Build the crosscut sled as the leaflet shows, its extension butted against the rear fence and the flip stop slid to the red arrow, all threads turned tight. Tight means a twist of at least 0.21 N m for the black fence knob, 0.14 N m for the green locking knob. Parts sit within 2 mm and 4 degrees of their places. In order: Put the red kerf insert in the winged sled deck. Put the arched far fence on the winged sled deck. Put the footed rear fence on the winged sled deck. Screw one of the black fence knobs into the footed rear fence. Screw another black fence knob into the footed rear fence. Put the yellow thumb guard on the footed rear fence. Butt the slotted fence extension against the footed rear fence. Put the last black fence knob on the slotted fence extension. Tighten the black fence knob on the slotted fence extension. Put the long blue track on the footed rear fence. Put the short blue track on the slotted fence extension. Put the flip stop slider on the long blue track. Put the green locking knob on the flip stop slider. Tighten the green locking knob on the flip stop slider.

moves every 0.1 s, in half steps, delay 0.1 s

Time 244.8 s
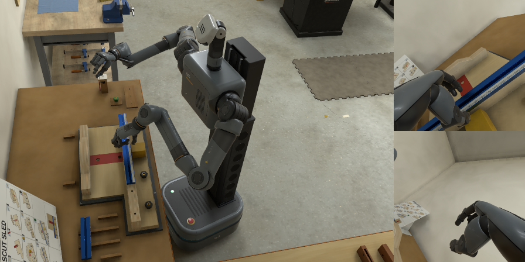C546 R404803623449548429476412458020t517521624i526571625m506544575r487540567e512792700 L448836541500600501598500521048t517486623i526421625m506421624r487460567e532817482

R464556522498538477500e517528490
R476558514493530466500e513526489
R488548503486520456500e509522491
R500544491479510448500
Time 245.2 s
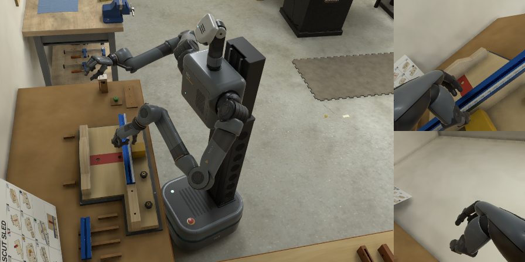C546 R395813628440554441451417473020t517521624i526571625m506544575r487540567e515797698 L448835541500600501598500521048t517486623i526421625m506421624r487460567e532817482

R517542474479502446500e503520492
R533540458480494445500e505522491
R548532448481484447500e504522489
R548524461494478461500e500518491
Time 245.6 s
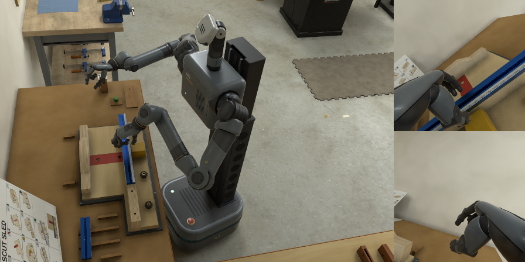C546 R399823622463564433421440487020t517521624i526571625m506544575r487540567e515801697 L448836541500600501598500521048t517486623i526421625m506421624r487460567e532817482

R539514484508472480500e498516492
R534506497517466499500e497514493
R533498504521460512500
R532492507521458521500
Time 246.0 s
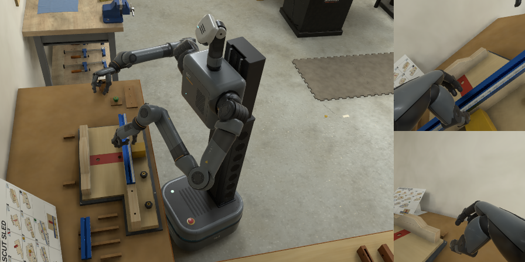C546 R409827617489570430416455468020t517521624i526571625m506544575r487540567e515806694 L448835541500600501598500521048t517486623i526421625m506421624r487460567e532817482

R532486507517458525500e490510494
R534480506511458528500e489508496
R534476506508460530500e491508495
R531474505503462530500e491508495
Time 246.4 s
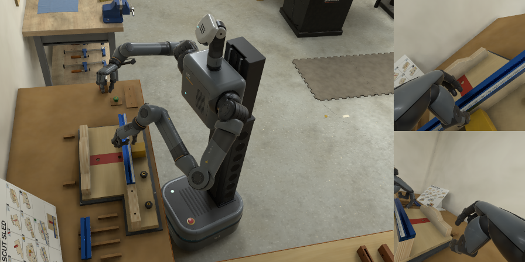C546 R417824618497577437441448439020t517521624i526571625m506544575r487540567e514808693 L448836541500600501598500521048t517486623i526421625m506421624r487460567e532817482

R528474507499464529500e491506495
R526476508498468528500e492506497
R522478505497474526500e494506496
R518482505497480521500e495504498
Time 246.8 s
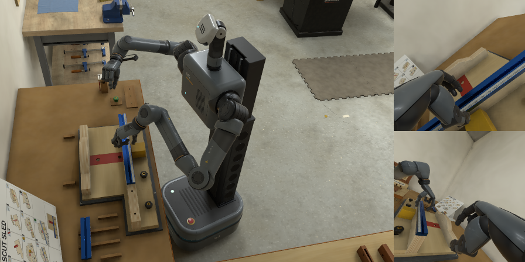C546 R424818619496577436472438427020t517521624i526571625m506544575r487540567e513810692 L448836541500600501598500521048t517486623i526421625m506421624r487460567e532817482

R513484505497484517500e495502498
R511488504497488512500e495502498 L500500500
R506494504499492507500
R503498501499496503500
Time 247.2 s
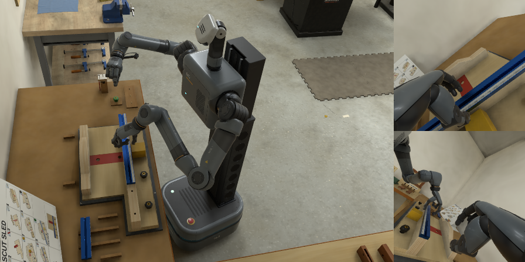C546 R428815619494575434491433426020t517521624i526571625m506544575r487540567e513811692 L448835541500600501598500521048t517486623i526421625m506421624r487460567e532817482

hold
hold
L496484487t500502500i500498500m500498500
L492472469t500504500i500496500m500496500
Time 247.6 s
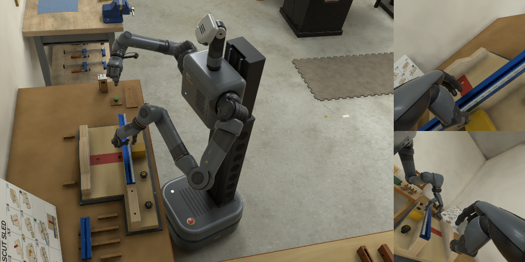C546 R428814619494574433493433426020t517521624i526571625m506544575r487540567e512811691 L448836541500600501598500521048t517486623i526421625m506421624r487460567e532817482

L484472439
L477480411
L473490393
L468496382498500501500e536472465
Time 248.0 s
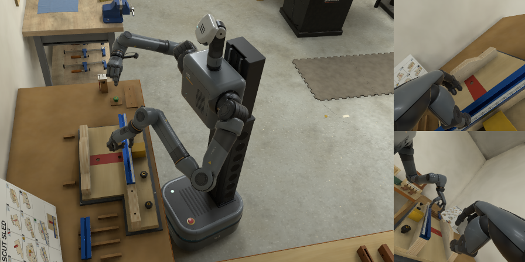C546 R428814620494574433493433426020t517521624i526571625m506544575r487540567e512811691 L445830528500600501598500521055t517489623i527417625m506417624r487460567e535813478

L466502379e534472468
L469506380e528476475
L468510378e524480480
L468512378499500503500e515480484
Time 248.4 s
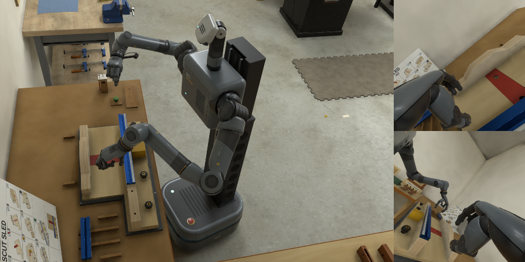C546 R428814620494574433493433426020t517521624i526571625m506544575r487540567e512811691 L437830502500600500598500521056t517489623i527417625m506417624r487460567e542808471

L469516380
L469518380
L467518380
L467520380
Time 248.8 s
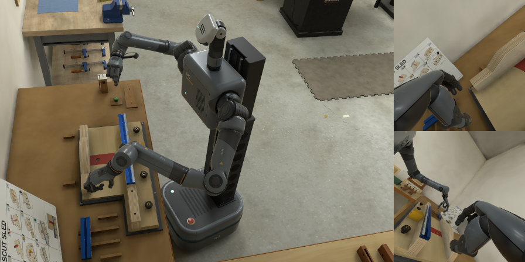C546 R428814619494574433493433426020t517521624i526571625m506544575r487540567e512811691 L430834475499600500598501520056t517489623i527417625m506417624r487460567e543803468

L468524387
L471526394
L476526407496500502500
L478524426
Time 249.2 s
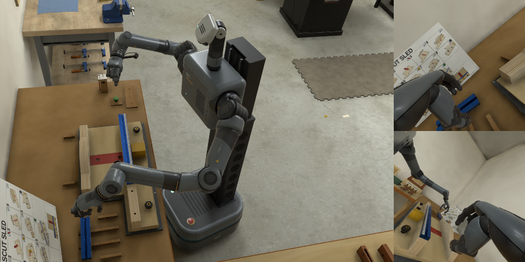C546 R428814619494574433493433426020t517521624i526571625m506544575r487540567e512811691 L423839449499600501598501520056t517489623i527417625m506417624r487460567e536800469

L485524450
L491524467
L495516485
hold
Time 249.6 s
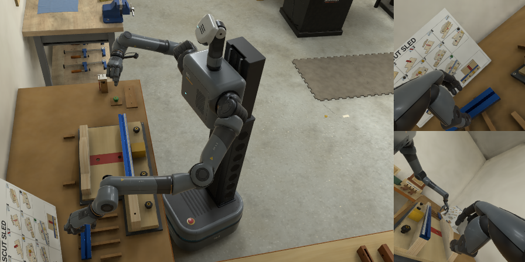C546 R428814619494574433493433426020t517521624i526571625m506544575r487540567e512811691 L420844436498600500598502520056t517489623i527417625m506417624r487460567e529798471

hold
hold
L500500500
hold
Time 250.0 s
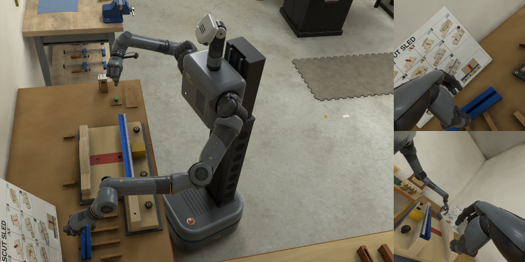C546 R428814620494574433493433426020t517521624i526571625m506544575r487540567e512811691 L420845436498600499598502520056t517489623i527417625m506417624r487460567e528798471

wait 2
L503518496
L505538493501500502500
L506548495
L503546496
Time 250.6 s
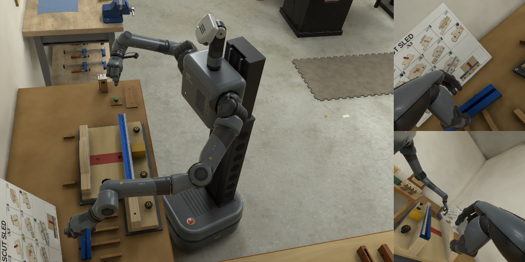C546 R428814620494574433493433426020t517521624i526571625m506544575r487540567e512811691 L420849435498600500598502520056t517489623i527417625m506417624r487460567e528799472

L502540499
L502530499
L500516500
hold
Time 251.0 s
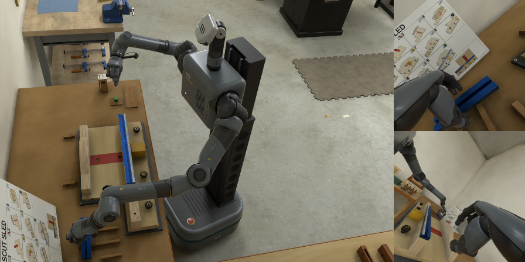C546 R428814619494574433493433426020t517521624i526571625m506544575r487540567e512811691 L421857435498600500598502520056t517489623i527417625m506417624r487460567e527802474

hold
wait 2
Lt500493500i499506500m500505500
Lt500488500i499511500m500511500
Lt500487500i499512500m500512500
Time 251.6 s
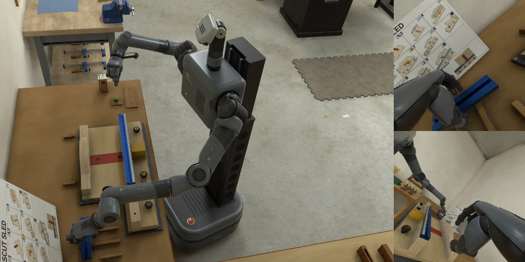C546 R428814619494574433493433426020t517521624i526571625m506544575r487540567e512811691 L420858435498600500598502520054t517488623i527418625m506418624r487460567e527802474

Lt500493500i499507500
Lt501494499m500502499r500500499
Lt502483495i500507498m500506497r500500497
Lt503472491i499513497m500511496
Lt503472491i499514496m500512496r500500497
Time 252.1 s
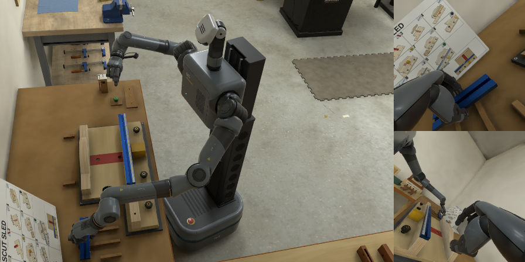C546 R428814619494574433493433426020t517521624i526571625m506544575r487540567e512811691 L421858435498600500598502520033t517477623i526428625m506428624r487460566e527802474

Lt502471491i499517496m500515496r500500497
Li499518495m500516495r500500497
Lr500500497
Lt504472491i499515496m500514495r500500497
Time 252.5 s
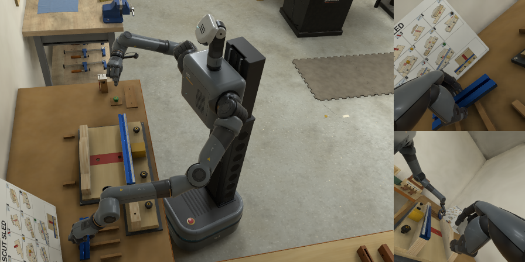C546 R428814619494574433493433426020t517521624i526571625m506544575r487540567e512811691 L421858435498600500598502520031t516476623i526429624m506428624r487460562e527802474

Lt504474492i499514497m500513496
L500490500t504477493i499512497m500511496r500499497
L500472500t503478494m500511497
L513454509t503479494i499512497m500510497
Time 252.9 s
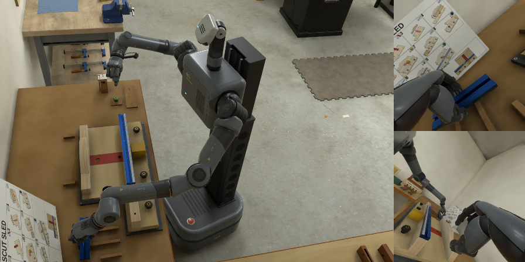C546 R428814619494574433493433426020t517521624i526571625m506544575r487540567e512811691 L421858435498600500598502520031t516476623i526429624m506429624r487459559e527802474

L534442526r500499499e558492468
L557438541t502480495i499511498
L577440554t502479495
L587446562t502478494i499512497r500499500
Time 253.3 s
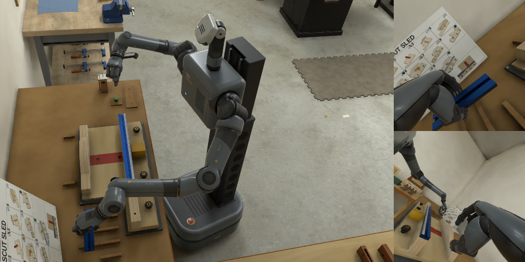C546 R428814619494574433493433426020t517521624i526571625m506544575r487540567e512811691 L427846440497600499598503520031t517477623i526429625m506429624r487458557e539801468

L589450566
L587456567504502498500
L585462566t503479494i499511497
L579470560
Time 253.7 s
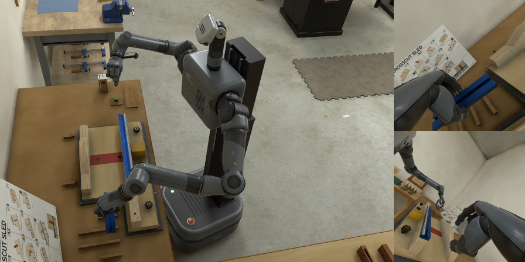C546 R428814619494574433493433426020t517521624i526571625m506544575r487540567e512811691 L446834453497600499598504520031t516477623i526429625m506429624r486457557e561799464

L569480551
L555492540
L539504530t502477493i499512497m500511496
L524510517
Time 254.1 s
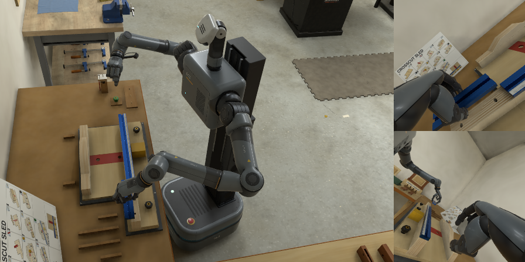C546 R428814619494574433493433426020t517521624i526571625m506544575r487540567e512811691 L461830464497600499598503520031t517477623i526429624m506429624r486457557e577794464

hold
L501500502
hold
hold
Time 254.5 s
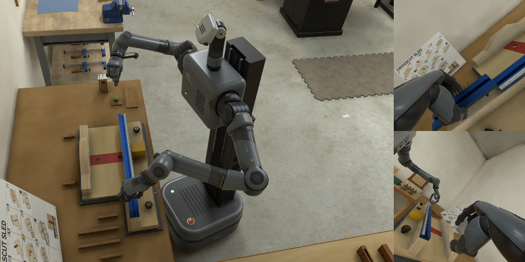C546 R428814619494574433493433426020t517521624i526571625m506544575r487540567e512811691 L464831466497600500598503520031t516477623i526429624m506429624r486457557e580794464

hold
L501510502
L504520503501498497500
L504520503
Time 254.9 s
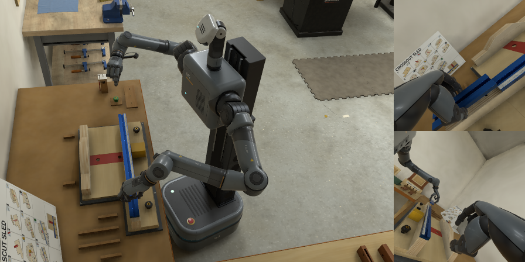C546 R428814619494574433493433426020t517521624i526571625m506544575r487540567e512811691 L465833467498600500598502520031t516477623i526429624m506429624r486457557e580794464

L502516504501500497500
L501510502
hold
hold
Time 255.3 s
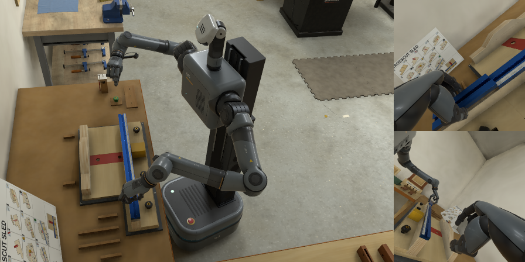C546 R428814619494574433493433426020t517521624i526571625m506544575r487540567e512811691 L465836467499600501598500520031t516477623i526429624m506429624r486457557e579795465

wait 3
L501500502500498500500
L501504502
L501508502
L500508500
L500510500
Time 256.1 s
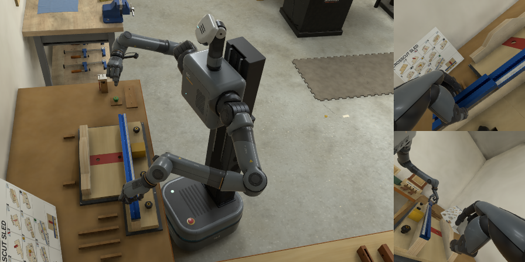C546 R428814619494574433493433426020t517521624i526571625m506544575r487540567e512811691 L465836467500600501598500521031t516477623i526429624m506429624r486457557e579796465

L500510500
L500510500
L500510500
L500510500
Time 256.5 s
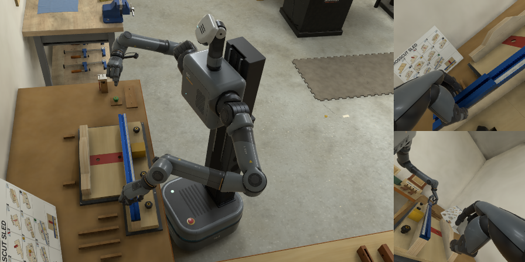C546 R428814619494574433493433426020t517521624i526571625m506544575r487540567e512811691 L465838467499600501598500521031t516477623i526429624m506429624r486457557e579797465

L501508502
hold
L500504500500500500500t503476493
hold
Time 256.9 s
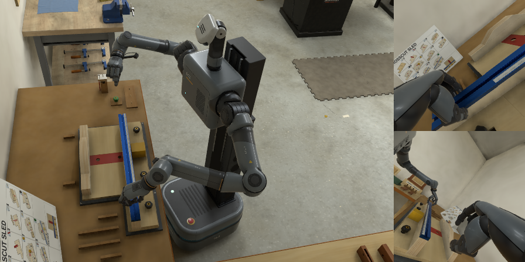C546 R428814620494574433493433426020t517521624i526571625m506544575r487540567e512811691 L465840467499600500598501521031t516477623i526429624m506429624r486457557e579798466

hold
L500502500500500500500t501487498i500506499m500506499
Lt500501500i500501500m500501500
Li500499500m500499500
Lt500501500i500498500m500498500
L502500499t500501500i500498500m500498500
Lt500502500i500497500m500497500
L500498500t500507500i501493500m500493500r500501504
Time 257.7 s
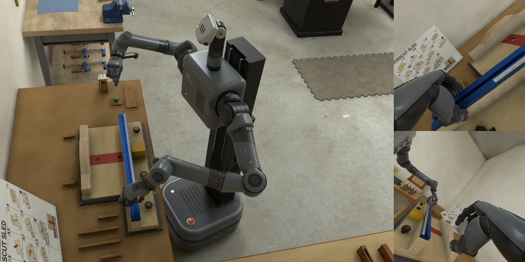C546 R428814620494574433493433426020t517521624i526571625m506544575r487540567e512811691 L465840467499600500598501521037t516480623i526426624m506426624r486457557e580798466

L500496500t501506500i501494500m500494500r500502506
L500480500i500497500m500497500r500503507
L500466500i500499500r500501506
L500474500
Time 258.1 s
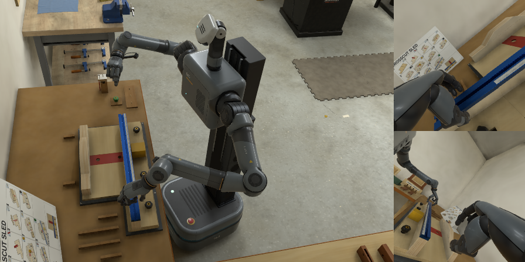C546 R428814619494574433493433426020t517521624i526571625m506544575r487540567e512811691 L465837467499600500598501521048t517485623i526421624m506421624r487460563e580797465

Lr500500502
Lr500500501
hold
Lr500500501
Rt500497500i500505501m500500504 L501500502
Rt500487502i501515502m500502521
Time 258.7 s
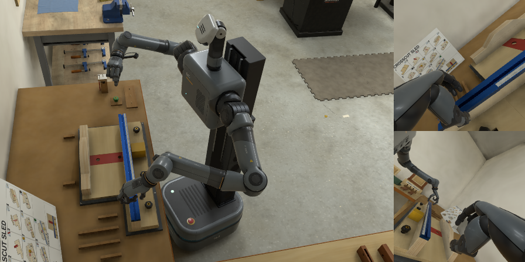C546 R428814619494574433493433426020t517521624i526571625m506544575r487540567e512811691 L465835467499600500598501521048t517486623i527421624m506421624r487460567e579796465

Rt500475500i502526500m500523541
Rt501474499i503526498m500555543
Rt500478497m500554528
Ri501510497
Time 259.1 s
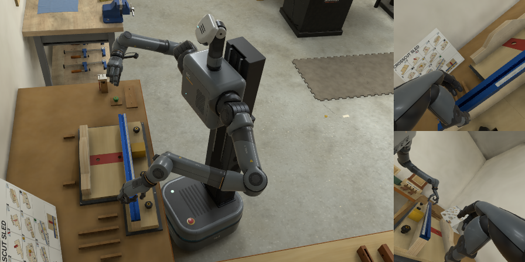C546 R428814619494574433493433426077t517495624i528599625m506578622r487540567e512811691 L465835467499600500598501521048t517486623i527421624m506421624r487460567e579796465

Rm500518500
Ri500503499
hold
Rt500505501i500497501m500500499
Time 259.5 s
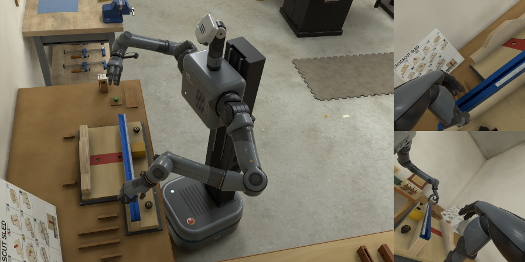C546 R428814619494574433493433426096t516488622i529606623m506606625r487540567e512811691 L465835467499600500598501521048t517486623i527421624m506421624r487460567e579796465

R493500512504498500500t500512502i499488502m500493500 L515496499499506507500
R483500528509496500500t500517502i498484501m500488500 L538490500498516519500
R475502545518494500500t500514501i499486500m500488500 L552484502496526529500e596442520
R469506559526492499500t500505500i500496500m500488500 L558482505497532535500e599432530
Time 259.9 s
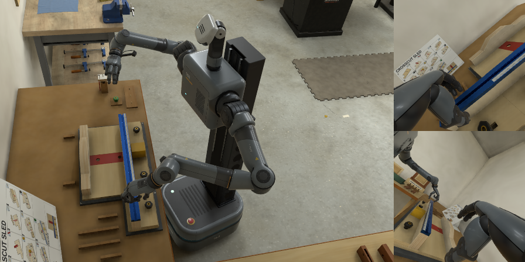C546 R425815624496577437495437423077t517501624i528592625m506597625r487540567e510810692 L470834467489599500599511513048t517486623i527421624m506421624r487460567e587793466

R462508565530488499500t500504500i500497500m500495500 L555480505499534536500e589462542
R458510569536486501500t500502500m500495500 L549480501501532535500e575506551
R454514571541486503500t500506500i500497500m500501500 L547480495503530534500e562550559
R455516573544484503500t500501500m500498500 L554476492506532535500e547588571
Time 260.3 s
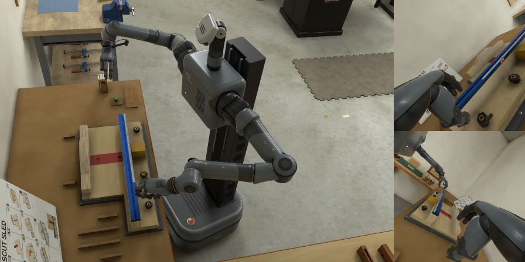C546 R419817638500589454501454411066t517506624i527588625m506590625r487540567e499801696 L480830468467594504594534491048t517486623i527421624m506421624r487460567e607786475

R458520574546484504500t500499500 L562470495509536538500
R460522570545484505500t500498500m500498500e452442501 L571460499512536539500
R463526562541484507500e462448498 L583452502511530532500
R472530549534488506500 L588454502509522520500
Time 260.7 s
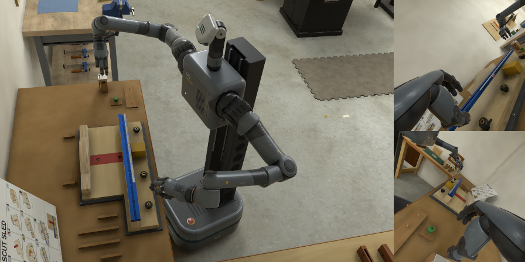C546 R408822657502599489515489402064t517507624i527587625m506588625r487540567e487788697 L495821468442579522573562471048t517486623i527421624m506421624r487460567e614806491

R482532531522494505500 L581460503506512508500
R490524516511496504500 L568472503
R496512506 L550492503
L529502501
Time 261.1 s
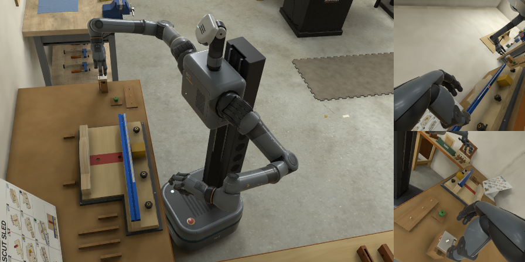C546 R405828664499600503521503402064t517507624i527587625m506588625r487540567e483783696 L511813468439574528567567468048t517486623i527421624m506421624r487460567e619810502

L512504501e504496505
hold
L500500500
hold
